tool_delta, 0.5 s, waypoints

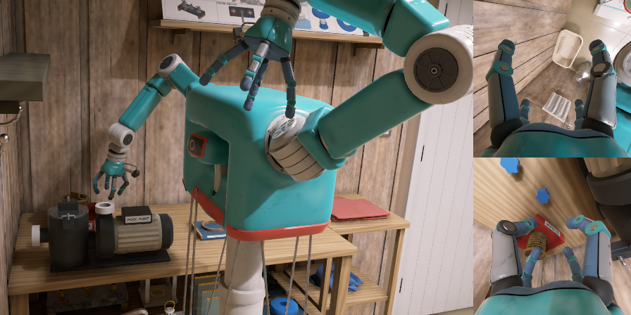R -415 526 1550, -21 97 11, -89 -15 -43, 60, tips 0 -37 123, 37 0 123, 0 37 123, -37 0 123. L 22 76 741, -31 91 -29, 7 32 94, 126, tips 0 73 123, 73 0 123, 0 -73 123, -73 0 123. Base. Camera 709, 2 23 97, 100 -6 0

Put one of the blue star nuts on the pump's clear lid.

R499460607514525459501t500499500i501500501m500501500r500500500 L501500500 B500500500
